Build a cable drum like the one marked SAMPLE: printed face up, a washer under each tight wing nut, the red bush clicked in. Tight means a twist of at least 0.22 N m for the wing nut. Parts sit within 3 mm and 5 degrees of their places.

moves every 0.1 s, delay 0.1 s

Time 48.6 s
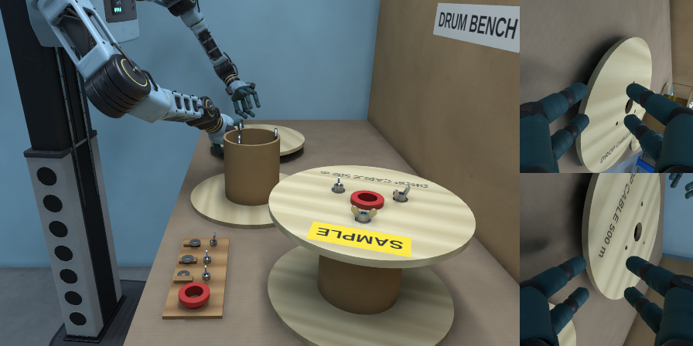C523 R480599550536560571527420554038t519473631i519527631m481527631r481473631e434537445 L490599640551560438538420453038t519527631i519473631m481473631r481527631e426501655

R499524501 L499527497
R500533503 L502535494e522531481
R508532507 L507531487
R515524511 L514521480
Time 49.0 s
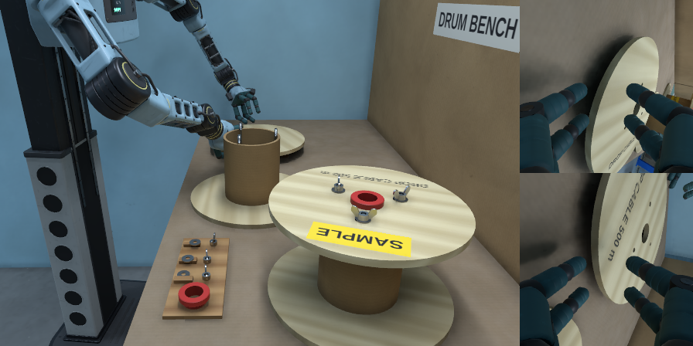C523 R481607551536560572527420554038t519473631i519527631m481527631r481473631e433539450 L490608639551560438538420454038t519527631i519473631m481473631r481527631e432510650

R522513513 L519510474
R527505514 L521504472
R528501515 L518500476
R528499515 L513499481
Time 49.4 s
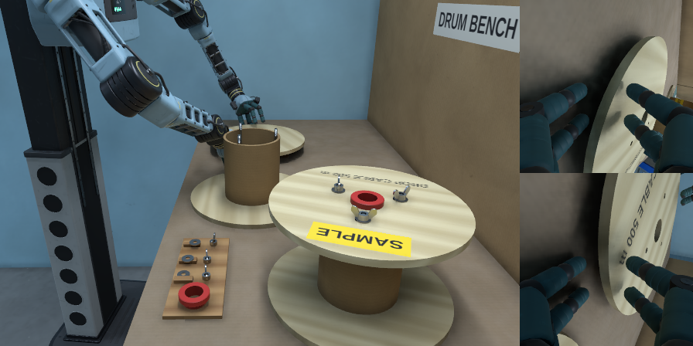C523 R488612555536560572527420553038t519473631i519527631m481527631r481473631e440538459 L497612632551560438538420454038t519527631i519473631m481473631r481527631e435512648

R522499512
R516499508
R508499504 L500499498
R504498501
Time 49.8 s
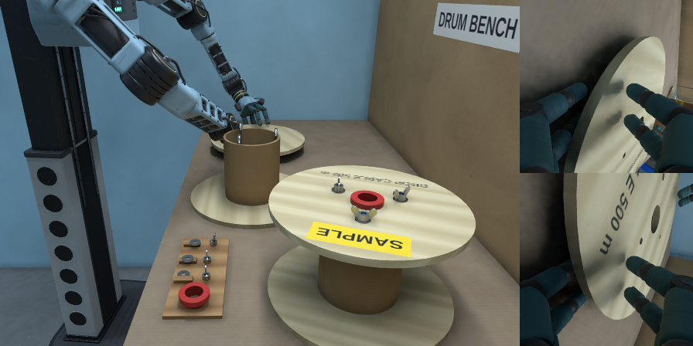C523 R495612560536560572527420554038t519473631i519527631m481527631r481473631e445534466 L499612628551560438538420453038t519527631i519473631m481473631r481527631e436512647

hold
hold
hold
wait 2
L499499498
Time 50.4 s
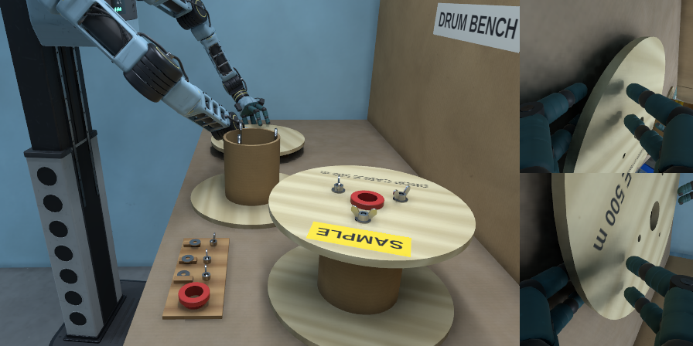C523 R496612560536560571527420554038t519473631i519527631m481527631r481473631e445534466 L499612628551560438538420453038t519527631i519473631m481473631r481527631e436512647

L499499496
hold
hold
hold
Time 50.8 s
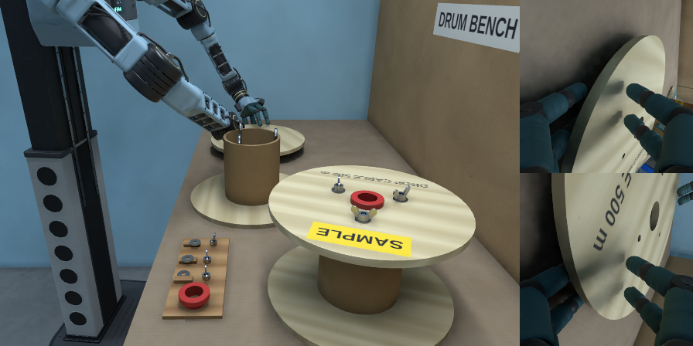C523 R496612560536560571527420554038t519473631i519527631m481527631r481473631e445534466 L499612628551560438538420453038t519527631i519473631m481473631r481527631e436512647

hold
Rt500510500i500491500m500491500r500509500 Lt500490500i500510500m500510500r500491500
Rt500513500i500488500m500488500r500512500 Lt500488500i500512500m500512500r500488500
Rt500513500i500488500m500488500r500512500 Lt500487500i500513500m500512500r500488500
Rt500501499i500499500m500499500r500501500 L499498499t500494500i500506500m500498500r500495500
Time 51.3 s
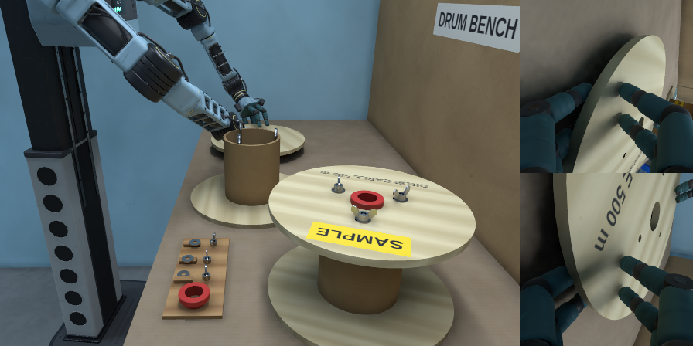C523 R496612560536560571527420554019t519482632i519518631m481518631r481483631e445534466 L499612628551560438538420453018t519517632i519484631m481481632r481518631e436512647

Rt500504497i500495497m500495497r500505497 Lt500497499i500502499m500504499r500498499
Rt500510495i500485493m500486493r500513494 Lt500491496i500511495m500515494r500488495
Rt500514494i500480491m500480491r500519491 L499499499t500486493i500520490m500526489r500480491
Rm500483492 Lt500483492i500523488m500525488r500477489
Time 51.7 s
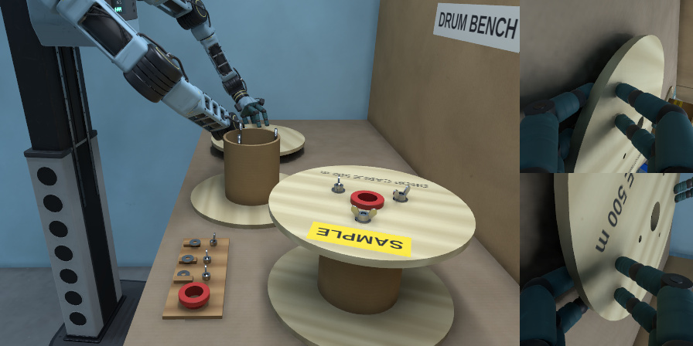C523 R496611560536560572527420553014t519486629i519516629m481515629r481486629e445534466 L500612628551559438537420454013t519515631i519486630m481486629r481516630e436512647

R498498499499500500500 L499497499i500522490m500519492
R498493499499500499500t500509497 L499493500501500499500i500521490r500477490
R497484499498500497500m500484493 L499483499501500497500
R496471498498500494500t500508497i500481491m500485494 L499470498501501495500
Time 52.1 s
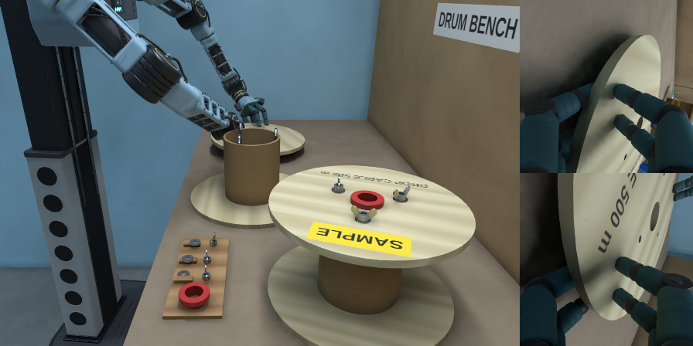C523 R496610560537559572526419553013t519487629i519516630m481512628r481485630e444535465 L500610628552558437536419455010t519512629i519486631m481488629r481516630e435511648

R496456496498501492500m500488495r500518491 L499455496501502493500t500489496r500477489
R494443492498503492500m500490496r500520490 L501443493501503494500
R493433489499504494500e493495466 L503433489501505495500
R492429486499506496500e497490467 L505428486501506497500t500490496i500523488
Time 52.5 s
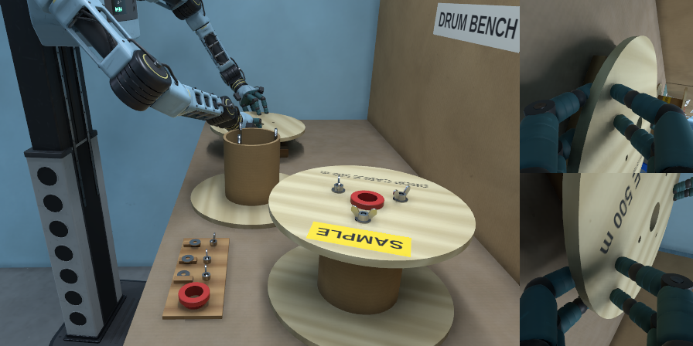C523 R495594558543557570522418553012t519487629i519516629m481511628r481484630e440536455 L500594626554554436530416454010t519511629i519485631m481488629r481515630e427500655

R492428483499506498500 L507427483501507498500
R490429479499507499500 L508429478501508499500
R489434472499507499500 L508433470501509500500
R487443461499508499500 L508441459501509500500
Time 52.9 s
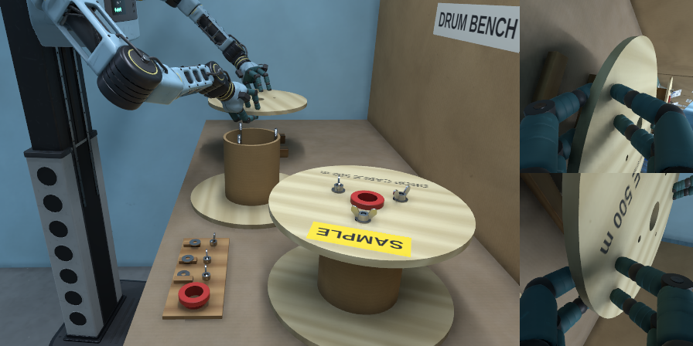C523 R492571552549556567525418551012t519487629i519516629m481511628r481484630e439532444 L503572619550554432525416452010t519511629i519485631m481488629r481515630e417491659

R487454450499508499500 L508452447501509500500
R487469440499508500500 L507467437502509500500
R487483433499508500500e468474450 L507481430502509499500
R488493430499507500500 L506491426501508499500
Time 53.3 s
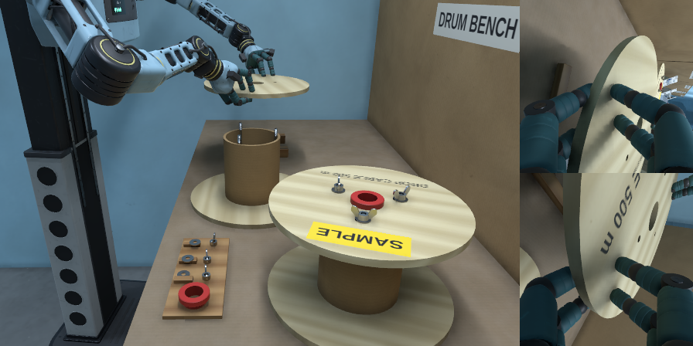C523 R489559535555556562529417548012t519487629i519516629m481511628r481484630e431525429 L505560600543554428520416450010t519511629i519485631m481488629r481515630e418491658

R488499429498507500500 L506496425501508499500e539505490
R488501429498507500500 L505499425501508500500t500491496i500524487m500516493e544503486
R487501429498507500500t500506498i500481491m500491497r500521490 L504499425502508500500
R488501429499507500500 L504500424502507500500
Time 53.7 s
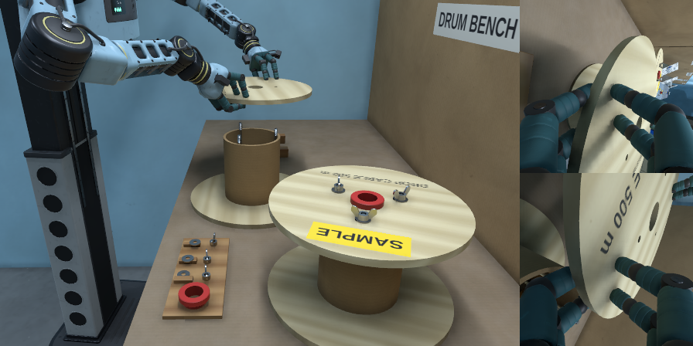C523 R486559512560556557533417546012t519487629i519516629m481511628r481484630e416514414 L508559575536553424516416449010t519511629i519485631m481488629r481515630e431492655

R487502429499507500500 L504500424502507499500
R488502429498507500500r500520490 L504501424501507499500
R488505432498506500500 L504504426501507499500
R489509437498506500500 L505509431501507499500
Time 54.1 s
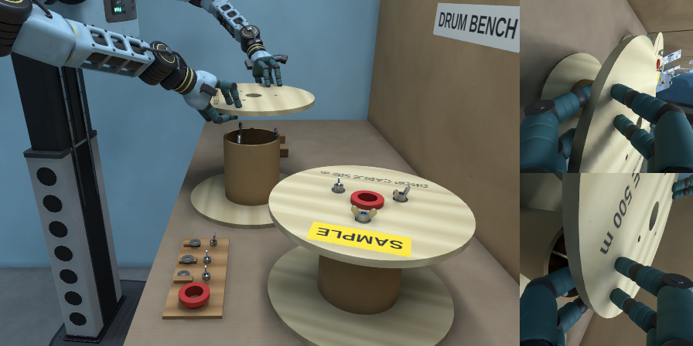C523 R482560489565556552537417543012t519487629i519515629m481511628r481484630e401499406 L509560551531553421512416448009t519511629i519485631m481488629r481515630e448494645

R490515445498506500500 L504514440502506499500
R491518456498505500500m500492497 L503517451502505499500
R491518467498504500500 L501516462502504499500
R491514477 L500513474501503499500
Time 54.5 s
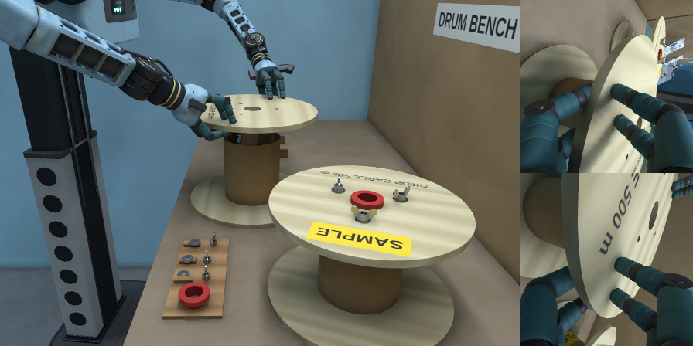C523 R481565473568555548539417540012t519487629i519515629m481511628r481484630e395491405 L511565533526554420509416447009t519511629i519485631m481488629r481515630e459497633

R492510485 L499508483
Ri500482492
R495503497498500501500r500521489 L499501496502501500500t499492497i500525487m500515494r500477488
R496501499 L499500499
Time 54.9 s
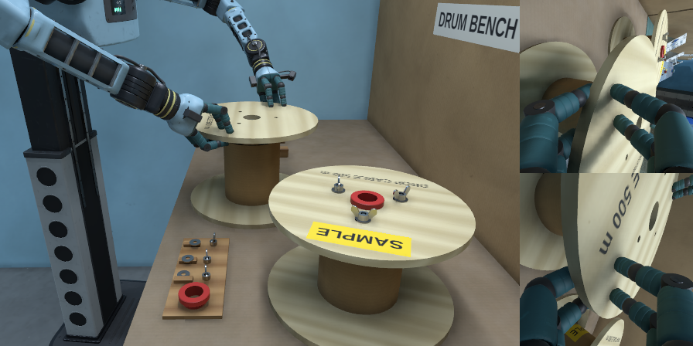C523 R480567469568556547540417540012t519487629i519515629m481511628r481484630e394490405 L511567529525553419508416447009t519511629i519485631m481488629r481515630e461500629

hold
hold
L498499500501501499500
hold
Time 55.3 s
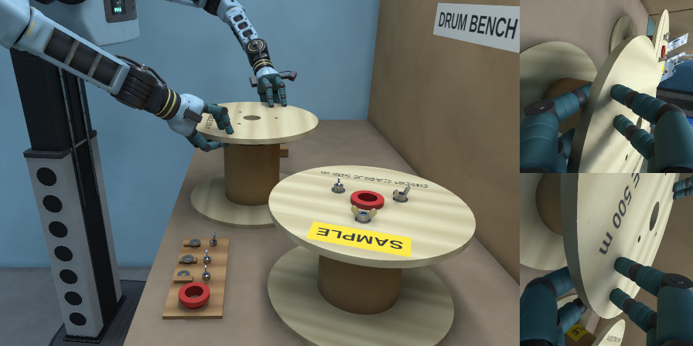C523 R480567469568556547540418540012t519487629i519515629m481511628r481484630e394490405 L511567529525554419508416446010t518511629i519485631m481488630r481515630e462499629

hold
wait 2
R496502499 L498501500
R496504499499500499500m500493498 L499503500
R496507499 L499505500501501498500
